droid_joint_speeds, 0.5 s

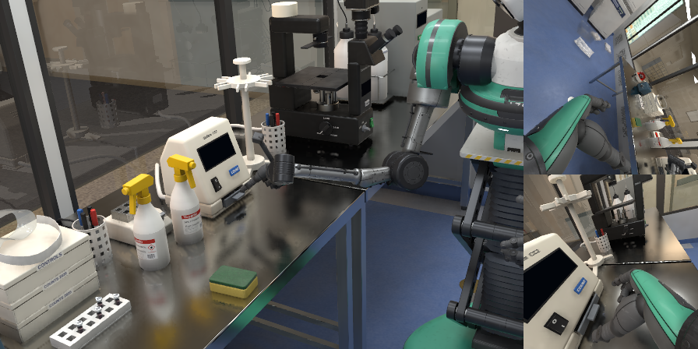R joints 29 2 42 89 -75 -98 141, 305 -633 95, -1 -79 -61, -100 1 0, 63, tips 16 -6 124, 15 100 126, 6 44 74, -10 40 66, -21 39 60. L joints 15 26 -6 115 74 -59 63, 501 77 221, -5 -99 -13, -93 -1 37, 96, tips 15 12 123, 21 -106 124, 4 -106 125, -13 -107 122, -28 -104 102. Torso joints 228. Camera 1524 229 764, -75 -52 -40, -54 84 -8

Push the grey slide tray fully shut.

[0.00, -0.04, -0.04, 0.13, -0.05, -0.06, -0.09, 0.34, 0.000, 0.000, 0.000, 0.000, 0.000, 0.000, 0.000, 0.000, 0.000, 0.000, 0.000, 0.000, 0.000, 0.000, 0.000, 0.00, 0.00, 0.00, 0.00, 0.00, 0.00, 0.00, 0.00, 0.000, 0.000, 0.000, 0.000, 0.000, 0.000, 0.000, 0.000, 0.000, 0.000, 0.000, 0.000, 0.000, 0.000, 0.000, 0.000]
